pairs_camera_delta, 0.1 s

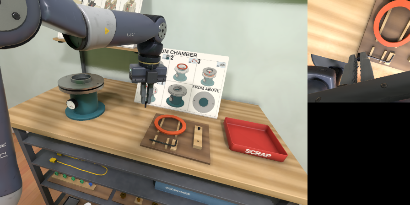R -27 -9 544, -9 88 47, 94 -8 33, 9. Base. Camera 405, 8 -87 -48

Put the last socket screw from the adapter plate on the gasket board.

position x=+58 y=+25 z=-3 rotation rx=-1.7 ry=+16.8 rz=+8.7 grip=-9 | base forward=+0 left=+0 turn_left=+0.0
